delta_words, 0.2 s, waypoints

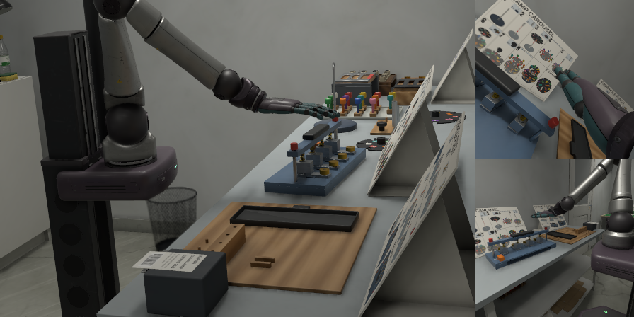R 140 426 1808, 40 91 -11, 89 -41 -20, 29, tips 56 104 74, 27 143 96, 4 153 102, -18 145 97, -40 122 85. Base. Camera 568, -2 25 97, 100 6 0

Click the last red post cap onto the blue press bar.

R right 4 down 49 away 3 cw 5 tipright 4 open 1t500500500m500500500r500499500l500500500 B500500500
